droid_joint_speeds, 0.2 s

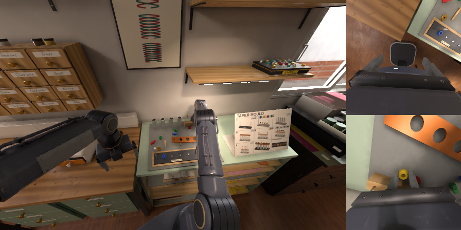R joints 23 61 -30 41 10 69 138, 563 -552 44, 0 -1 -100, -6 100 -1, 26. L joints -39 23 -1 97 -16 74 44, 377 20 275, 0 0 -100, 0 -100 0, 110. Torso joints 534. Base. Camera 49 -44 739, 68 -37 -63, -48 -88 0

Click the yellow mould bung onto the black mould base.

[-0.46, -0.54, -0.01, 1.18, -0.16, -0.55, -0.32, 0.86, 0.00, 0.00, 0.00, 0.00, 0.00, 0.00, 0.00, 0.00, 0.000, 0.000, 0.000, 0.00]
